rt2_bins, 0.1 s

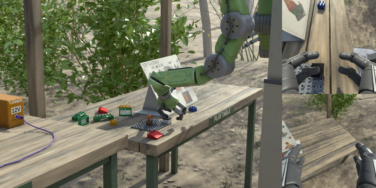R 353 -619 339, 77 -26 -58, -31 -95 1, 126, tips 18 -74 147, 18 74 147, -18 74 147, -18 -74 147. L 408 53 41, 8 -62 -78, -99 -10 -2, 42, tips 18 29 131, 18 -29 131, -18 -28 127, -18 30 130. Base. Camera -769 1722 585, 62 -75 -21, -77 -64 0

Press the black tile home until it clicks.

0 128 128 128 128 128 128 0 128 128 128 128 128 128 128 128 128 128 128 128 128 128 128 128 128 128 169 128 128 128 128 128 128 128 128 129 128 128 128 128 128 128
